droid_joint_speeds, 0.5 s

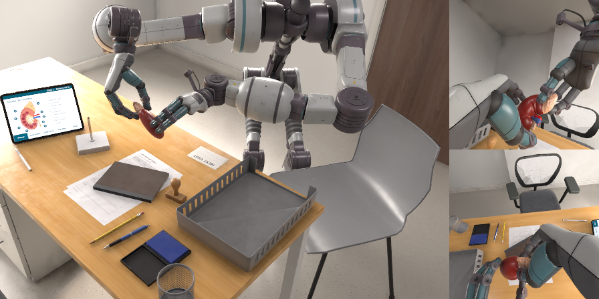R joints 15 79 44 116 81 -93 97, 598 -543 238, 22 57 -79, 37 -80 -47, 18, tips 21 36 153, 30 76 154, 6 74 154. L joints 110 -7 -92 102 -11 -73 128, 616 -490 198, 39 -78 -49, -83 -7 -55, 82, tips 21 -7 154, 30 -109 155, 6 -110 154. Torso joints 282. Camera 1659 -387 839, -82 8 -57, 6 100 4

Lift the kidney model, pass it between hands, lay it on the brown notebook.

[0.00, 0.00, 0.00, 0.00, 0.00, 0.00, 0.00, 0.98, 0.000, 0.000, 0.000, 0.000, 0.000, 0.000, 0.000, 0.000, 0.000, -0.03, -0.01, 0.01, -0.02, -0.02, 0.01, -0.02, 0.44, 0.000, -0.021, 0.000, 0.000, 0.014, 0.000, 0.000, 0.006, 0.000, 0.000]
